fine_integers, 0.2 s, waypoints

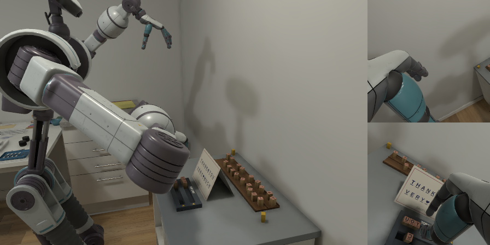R 465 -80 133, 4 0 -100, 100 -8 4, 11, tips 21 36 153, 23 80 155, 9 54 93. L 480 462 584, 0 0 -100, -100 0 0, 119, tips 21 14 152, 30 -130 154, 6 -130 154. Base. Camera 278 -1092 619, 20 93 -30, 97 -22 -3
46498,-8018,13338,22924,21073,447,1064,2092,3616,15344,2320,8035,15510,871,5405,9298,47966,46224,58433,22184,-22220,41,11900,2137,1352,15193,2992,-12959,15360,575,-13010,15448,0,0,0

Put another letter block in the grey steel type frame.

51382,-8730,19037,23101,20870,251,1028,2098,3624,15345,2315,8026,15511,868,5375,9240,48016,46232,58365,22178,-22216,37,11900,2137,1352,15193,2992,-12959,15360,575,-13010,15448,-11,-16,-1
